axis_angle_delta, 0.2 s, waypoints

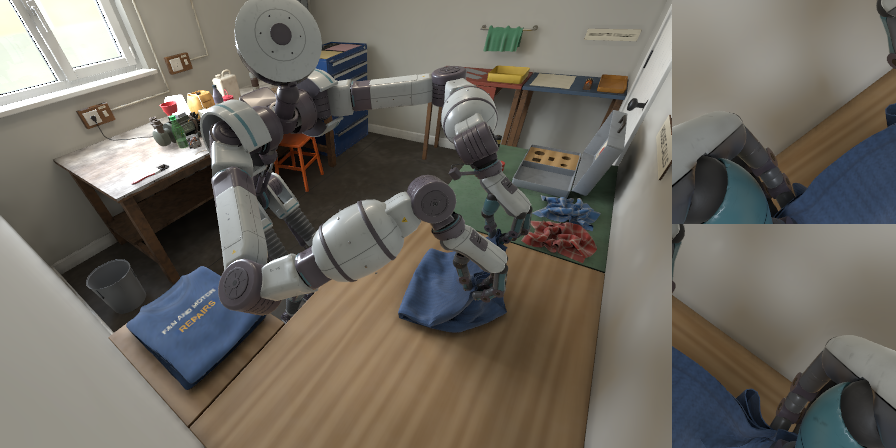R 848 -189 214, 1 0 -100, 100 10 1, 3, tips 22 48 151, 30 71 153, 6 71 153. L 842 17 212, 0 -1 -100, -100 9 0, 5, tips 22 -47 152, 30 -72 153, 6 -74 153. Base. Camera 915 -717 797, -51 59 -63, 79 60 -8

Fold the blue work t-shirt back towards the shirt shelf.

right position: -2.2 -0.1 2.2; rotation: 0.23 0.87 -0.43 1.0; gripper: 0.0; thumb: 0.1 0.8 -0.3; index: 0.0 -0.6 -0.2; middle: 0.0 -0.1 0.0
left position: -2.3 0.0 2.3; rotation: 0.02 1.00 -0.07 1.1; gripper: 0.0; thumb: 0.1 -0.9 -0.3; index: 0.0 0.5 -0.2; middle: 0.0 0.2 -0.1
base: 0.0 0.0 0.0
